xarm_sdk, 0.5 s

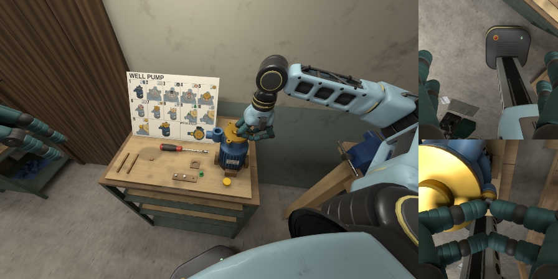R 377 -305 1009, 0 0 -100, -46 -89 0, 1, tips 19 -8 109, 19 9 109, -19 5 107, -19 -6 107. L 362 196 1205, 0 0 -100, 0 -100 0, 112, tips 19 66 131, 19 -66 131, -19 -66 131, -19 66 131. Base. Head -24 49. Camera 124 -32 1392, 60 -27 -75, -41 -91 0
right.set_servo_cartesian([376.8, -304.8, 1008.7, -179.9, -0.1, -27.3])
right.set_gripper_position(9)
right.move_thumb(18.6, -8.4, 109.3)
right.move_index(18.6, 9.1, 109.1)
right.move_middle(-18.6, 5.2, 107.1)
right.move_ring(-18.6, -5.9, 106.9)
left.set_servo_cartesian([361.7, 195.9, 1205.4, 180.0, 0.1, 0.1])
left.set_gripper_position(850)
left.move_thumb(18.6, 66.1, 131.0)
left.move_index(18.6, -66.1, 131.0)
left.move_middle(-18.6, -66.1, 131.0)
left.move_ring(-18.6, 66.2, 131.0)
base.move(0.0, 0.0, 0.0)
head.move(-24.1, 48.7)

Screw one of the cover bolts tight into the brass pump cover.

right.set_servo_cartesian([375.5, -315.3, 1008.1, -179.9, 0.0, 6.6])
right.set_gripper_position(92)
right.move_thumb(18.6, -14.4, 109.3)
right.move_index(18.6, 15.2, 109.1)
right.move_middle(-18.6, 11.1, 106.9)
right.move_ring(-18.6, -11.7, 106.6)
left.set_servo_cartesian([362.1, 195.7, 1205.4, 179.9, 0.1, 0.1])
